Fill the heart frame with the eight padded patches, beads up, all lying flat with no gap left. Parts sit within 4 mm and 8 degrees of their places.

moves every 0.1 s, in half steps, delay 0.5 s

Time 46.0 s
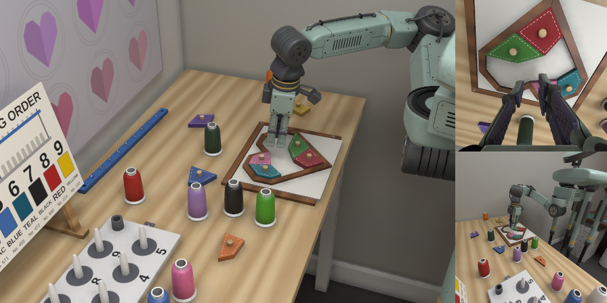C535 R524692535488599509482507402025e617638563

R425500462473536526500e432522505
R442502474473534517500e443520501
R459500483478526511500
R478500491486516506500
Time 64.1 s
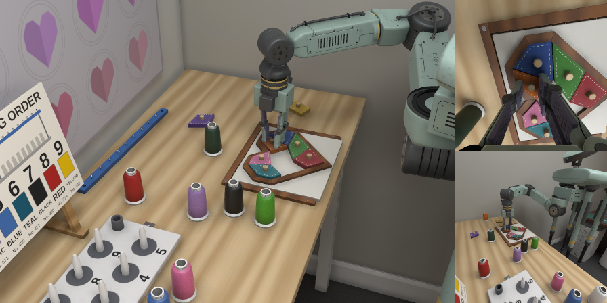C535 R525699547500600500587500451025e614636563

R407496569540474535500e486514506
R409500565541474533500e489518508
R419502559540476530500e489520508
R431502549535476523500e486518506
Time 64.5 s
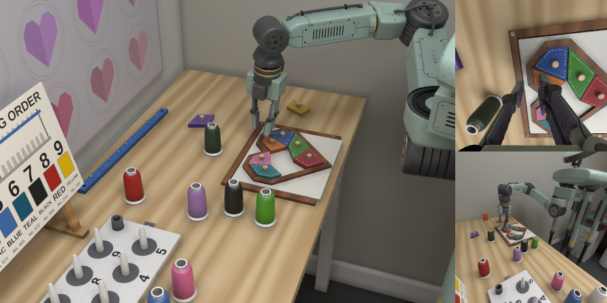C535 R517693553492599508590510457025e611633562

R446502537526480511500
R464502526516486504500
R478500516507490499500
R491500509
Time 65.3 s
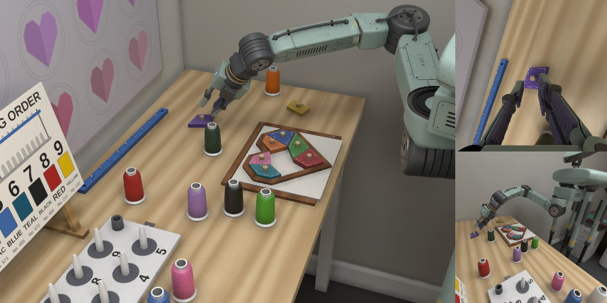C535 R485692576453579541586550502025e603638565

R500502500498500499500
R496504503493500492500
R494506506484500483500
R491510509474500468500
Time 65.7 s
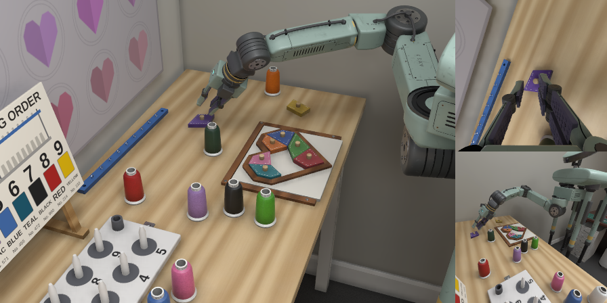C535 R484692577453578541587550505025e602639565

R486514513464502456500
R483518511460500452500
R483520511459500453500e379516481
R488520510469500465500e402516480
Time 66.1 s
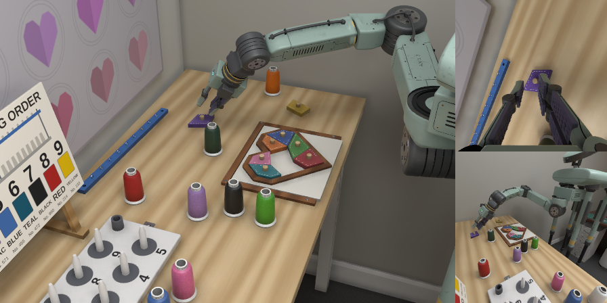C535 R484692577455580539588548504025e601639565

R492520507481500476500
R497522505490500488500
R499522502
R501516503
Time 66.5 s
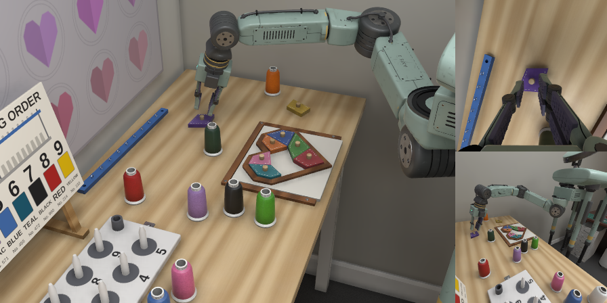C535 R481695579481597517598520495025e583640564

R499508502502502501475
R500504500
hold
hold
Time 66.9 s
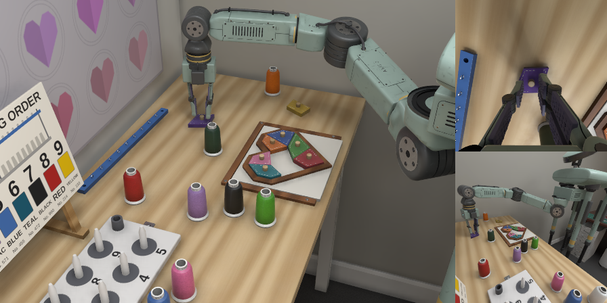C535 R479699580500600500600500494025e567644561

hold
hold
hold
hold
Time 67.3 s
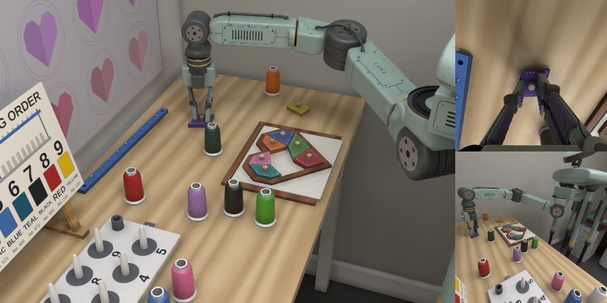C535 R479702581500600500600500493018e567645561

hold
hold
R500490500
R503478499
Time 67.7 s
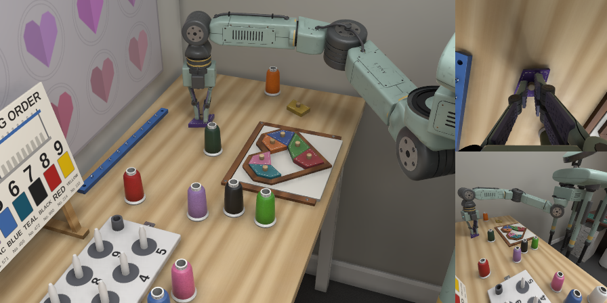C535 R479702581500600500600500493010e568645561

R512464490500496500500
R526458477500494500500e526470502
R547460455498488499500e553466507
R568466436498484499500e575470512
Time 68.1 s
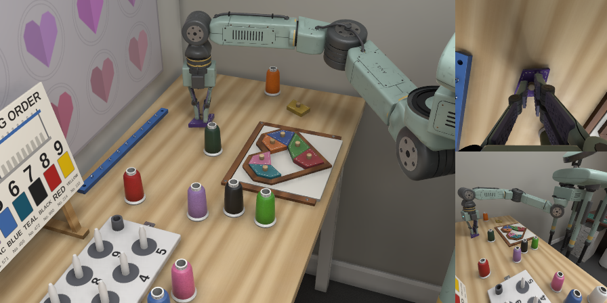C535 R479702581500600500600500493010e568645561

R580478425498482499500e587476512
R585486421498480499500e584482508
R586492419498480499500e581488505
R586496419498480499500e574490501
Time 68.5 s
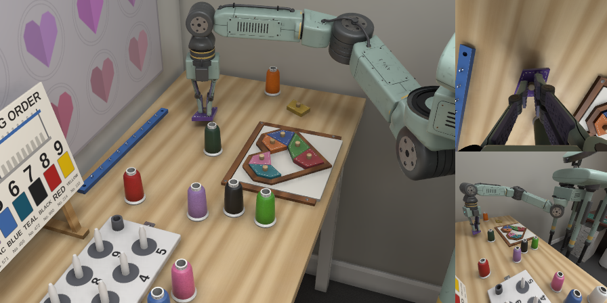C535 R483694577500600501600500496010e571641561

R587498417497480496500e571494499
R587500417497478496500e570496496
R578504426498480499500e562500494
R569508434498482499500e555502495
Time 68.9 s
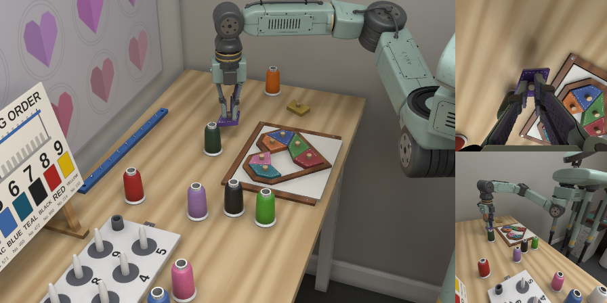C535 R500690561499600501599501511010e589635564

R558514447498486499500
R541520461496490498500
R520522479
R506518492
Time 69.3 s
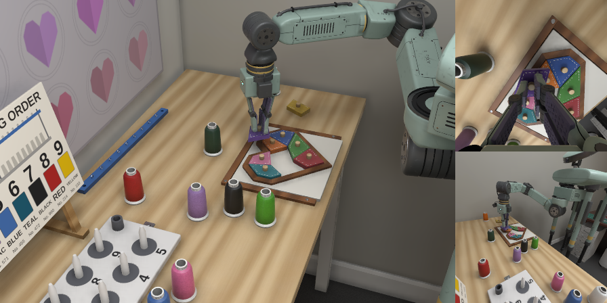C535 R518689544500600501597500526010e605633563

R500510500
R500504500
hold
hold
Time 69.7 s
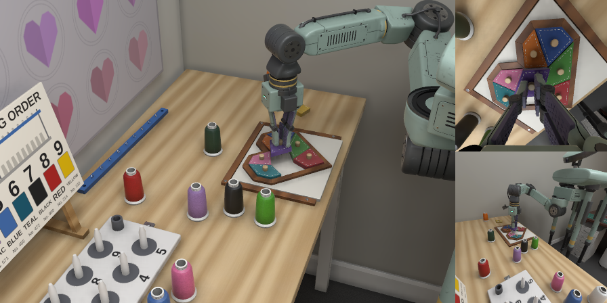C535 R529693533500600500594500534010e615635562

R498504499
R498508499
R498508499
R500508500502502501500
R500512500
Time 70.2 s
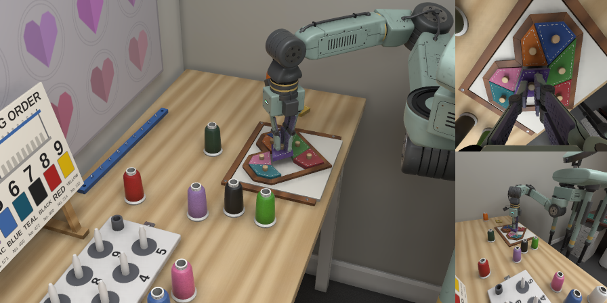C535 R530695533500600500594500534010e615636563

R500514500500500500500e502500501
R500512500
R499510502
R499508502
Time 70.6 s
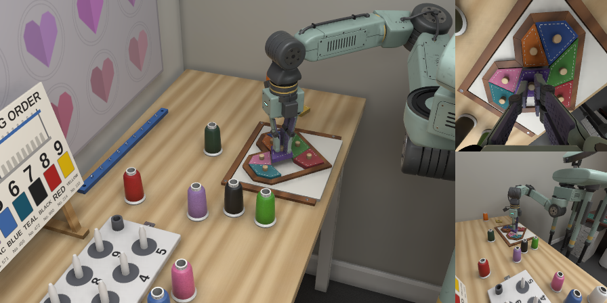C535 R529696533500600500594500534010e615637563

R499506502
hold
R500502500
hold
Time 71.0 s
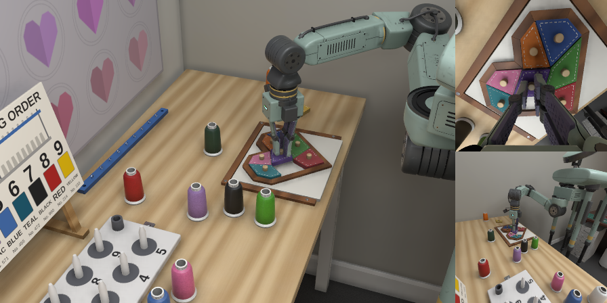C535 R529698533500600500594500534010e615637563

hold
R500502500500500500515
hold
hold
hold
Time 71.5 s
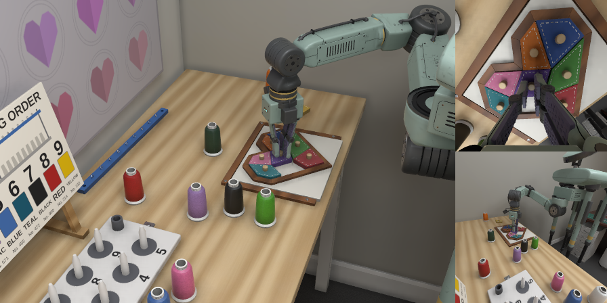C535 R529700533500600500594500534010e614638564

hold
hold
hold
hold
R500488500
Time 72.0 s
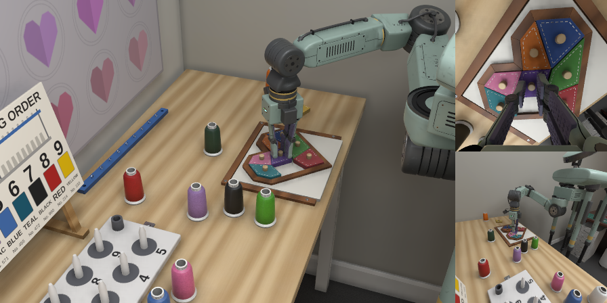C535 R529700533500600500594500534019e614638564

R501478503
R508470520503500504500
R513470543505502507500e541492488
R524476569514502512500e567496481
R533482592524502519500e588508474
R540490605534502525500e602516466
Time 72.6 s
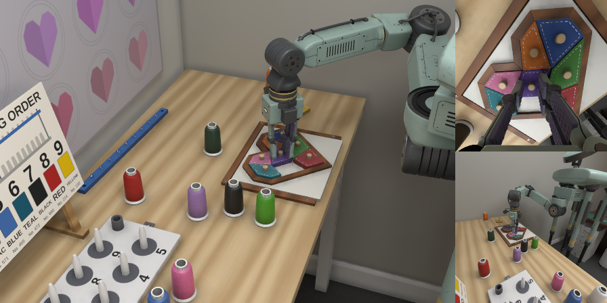C535 R529699533500600500594500534025e614638564

R540494607542504527500e598520459
R540498607548504525500e596526456
R538500604546504520500e579524458
R533502599536506512500e555522468
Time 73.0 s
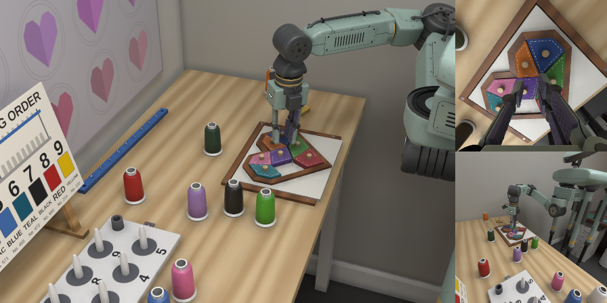C535 R532693542495600505594503533025e623636561

R529502590525506504500e531514480
R524502574513506498500e514506491
R518500559e505502496
R511500540503502499500
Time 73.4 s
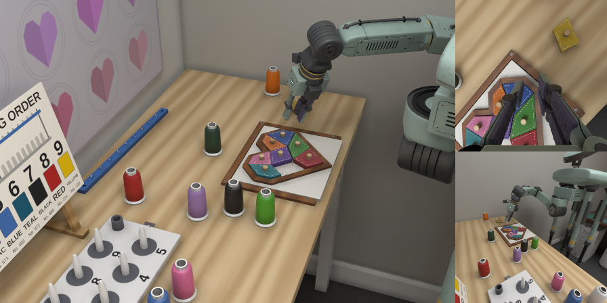C535 R541691565477591534594511533025e644641553

R507500524503502499500
R503500511
hold
hold
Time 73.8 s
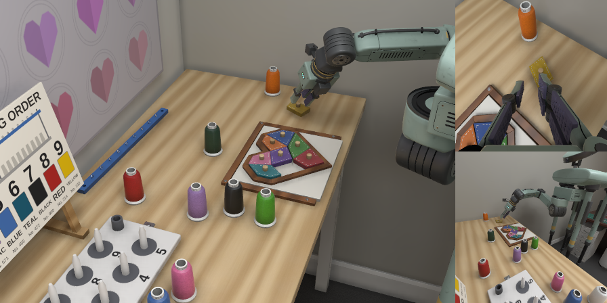C535 R547692584475582551595509531025e653644548

R498504504491500495500
R496506507478500491500
R495512513464500483500
R493514517455500478500
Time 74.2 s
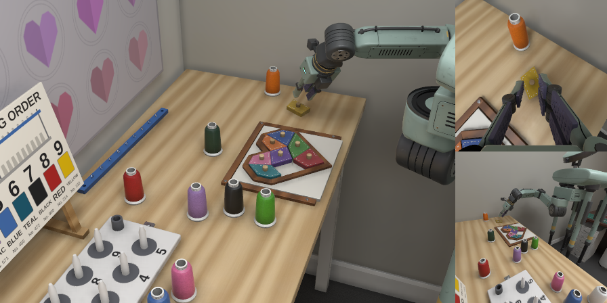C535 R549692590477582553595508530025e653645548

R491518518449500477500
R492520516450500478500
R493520512459500483500
R495520509474500489500
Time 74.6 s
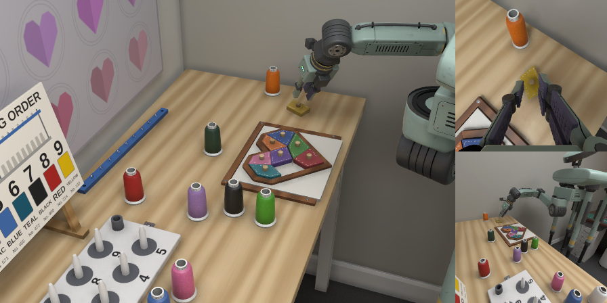C535 R549692591480586546595507530025e651644549

R500522504488500493500e477504510
R501522503
R502516501
R500510500500502500475
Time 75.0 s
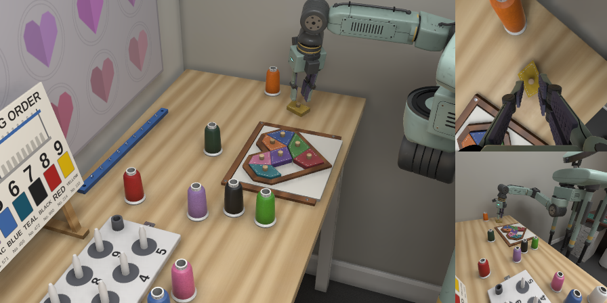C535 R547696594494599512596502528025e636644558

hold
hold
R500500500
hold
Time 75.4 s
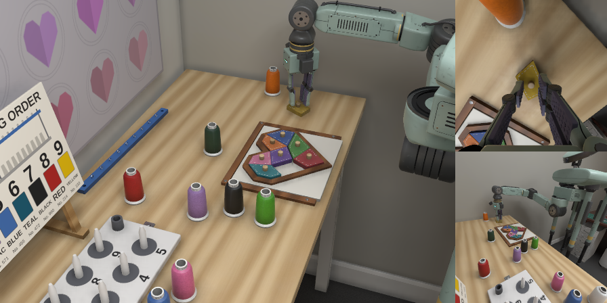C535 R547701596500600500596500528025e630646561

hold
hold
hold
hold
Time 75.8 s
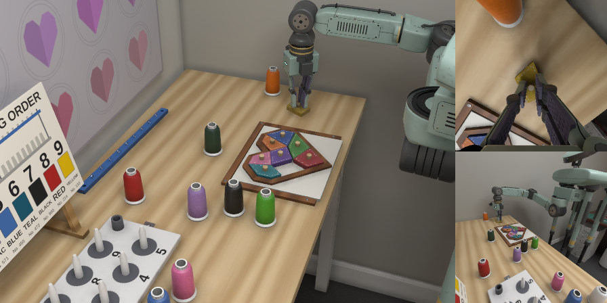C535 R547702596500600499596500527012e630646561

hold
R500492500
R499480497
R498466487500510500500
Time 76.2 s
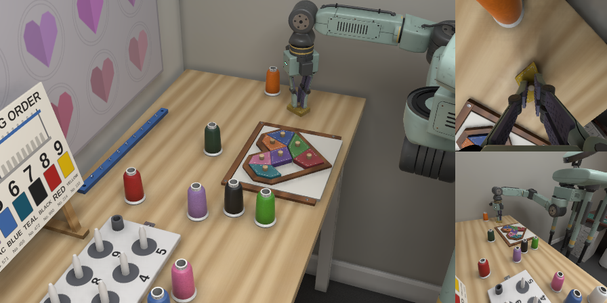C535 R547702596500600500596500527010e630646561

R496460473500524500500
R491460445500542500500e507462488
R486468420500560500500e507458486
R483476400500572500500e506456485
R482484393498574499500e501456485
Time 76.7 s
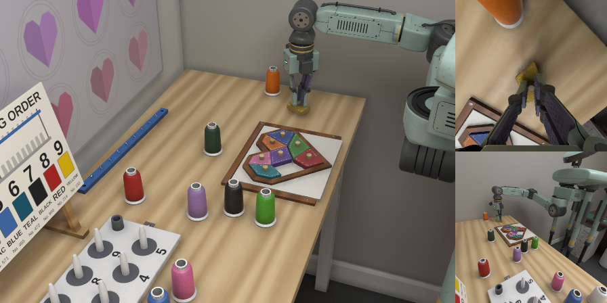C535 R547700595500600500596500527010e630646561

R480492392497574501500e497480494
R481494390497576501500e491492500
R480496388497576501500e485502508
R481498390497574501500e474494507
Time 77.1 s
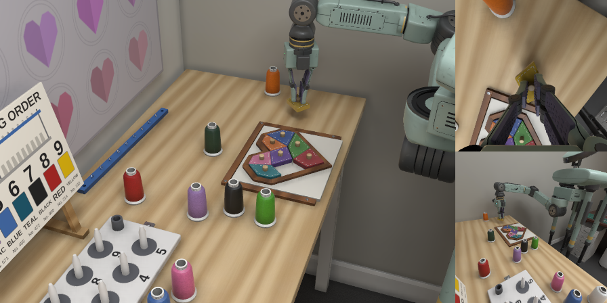C535 R545692584500600501600500497010e631639559

R479500389497578501500e465498511
R479502394497576501500e460494511
R482504402497574501500e454502514
R484508415500568500500e452510518
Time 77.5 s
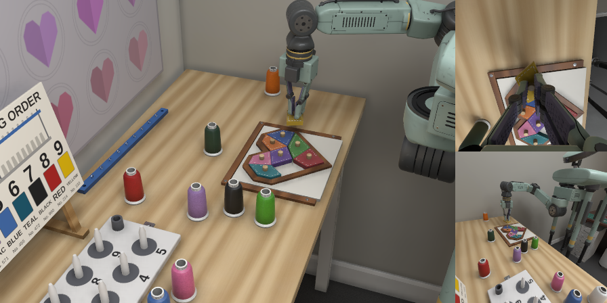C535 R541690561500600501583501444010e631632557

R488514437500550500500e457520518
R492520455497534501500e468512510
R494520477497518501500e486506506
R498516492
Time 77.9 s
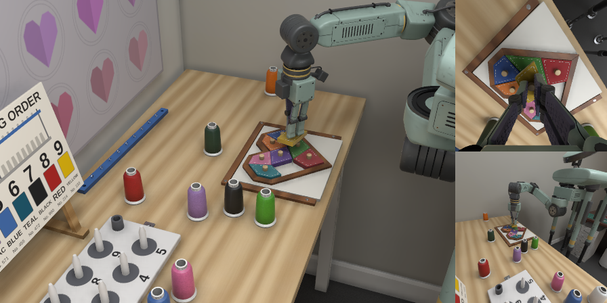C535 R536689538499600500541501409010e625631559

R498510499
hold
hold
hold
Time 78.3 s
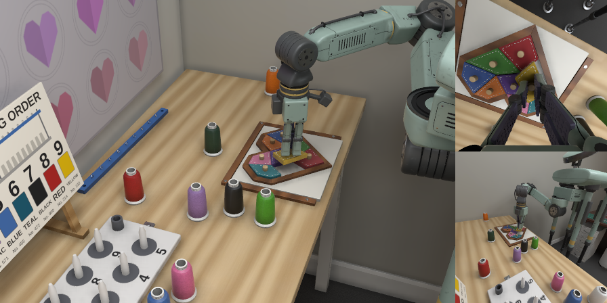C535 R534692523500600501503501400010e616633562

R502502501
R503506499
R501508498
R500510500
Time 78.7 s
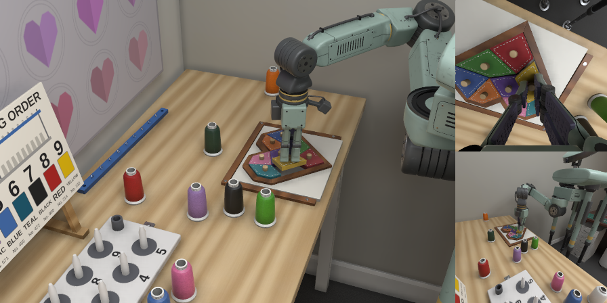C535 R533695522499600500500500400010e615634562

R500512500
R500512500
R500512500
R500510500
R500510500
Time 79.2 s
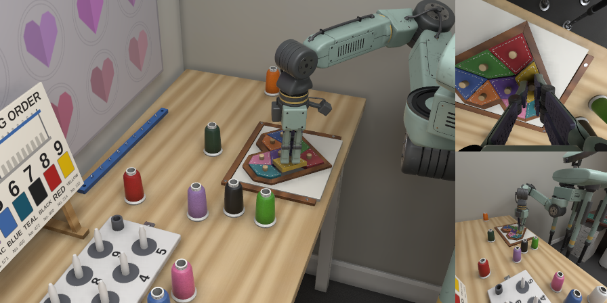C535 R534696522499600500500500400010e615634562

hold
R500502500
hold
hold
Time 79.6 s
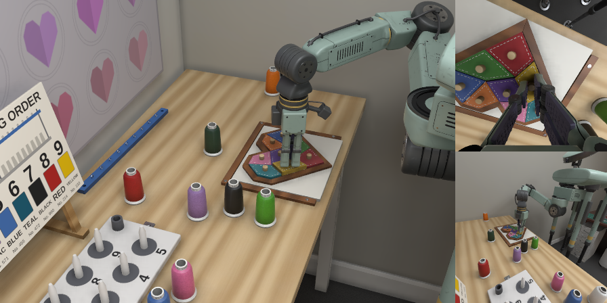C535 R534698522499600500500500400010e615636563

R500500500500500500515
hold
hold
hold
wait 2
